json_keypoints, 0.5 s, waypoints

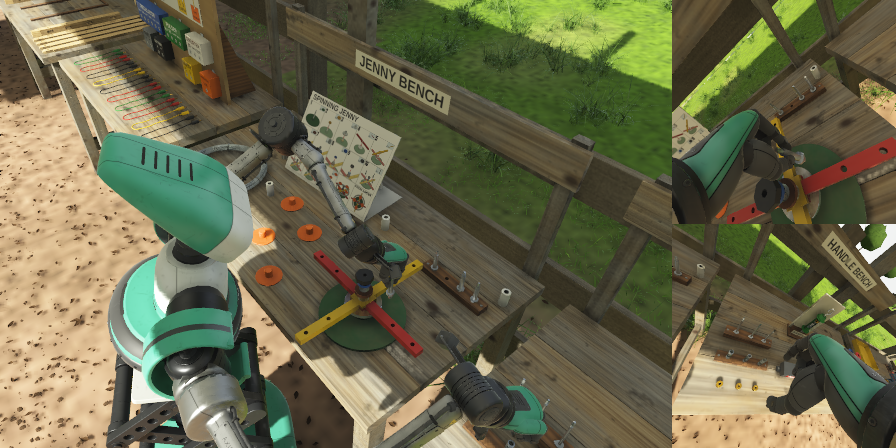R 556 -442 284, 0 0 -100, 100 9 0, 42, tips 15 7 125, 15 86 125, 6 43 74, -10 41 65, -21 39 59. L 517 3 167, 3 1 -100, -90 -44 -4, 1, tips 15 -34 124, 17 -54 126, 6 -45 62, -10 -43 56, -22 -42 51. Base. Camera 199 -746 1081, 17 72 -67, 97 -22 0
{"right": {"points": [555.2, -441.6, 403.6, 524.7, -444.9, 283.4, 586.7, -439.1, 283.7], "thumb": [15.0, 7.4, 124.5], "index": [14.7, 86.0, 125.1], "middle": [6.2, 43.2, 74.3], "ring": [-9.8, 40.7, 65.5], "little": [-21.0, 39.4, 59.3]}, "left": {"points": [512.8, 1.3, 286.6, 507.5, -2.1, 166.3, 526.4, 7.3, 167.1], "thumb": [15.1, -33.5, 124.2], "index": [17.4, -54.1, 126.2], "middle": [6.1, -45.2, 62.4], "ring": [-9.9, -42.6, 56.0], "little": [-21.8, -41.7, 50.6]}, "base": [0.0, 0.0, 0.000]}

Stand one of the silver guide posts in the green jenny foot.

{"right": {"points": [555.4, -441.2, 403.2, 525.2, -444.5, 283.1, 586.6, -438.8, 283.3], "thumb": [15.0, 7.5, 124.5], "index": [14.7, 86.2, 125.1], "middle": [6.2, 43.2, 74.4], "ring": [-9.9, 40.7, 65.3], "little": [-20.7, 39.4, 59.3]}, "left": {"points": [369.1, -15.0, 298.2, 363.4, -19.6, 178.0, 379.2, -7.3, 178.5], "thumb": [16.8, -48.7, 119.5], "index": [19.2, -38.0, 119.9], "middle": [6.1, -44.4, 62.8], "ring": [-10.0, -42.9, 55.8], "little": [-21.3, -41.4, 50.8]}}
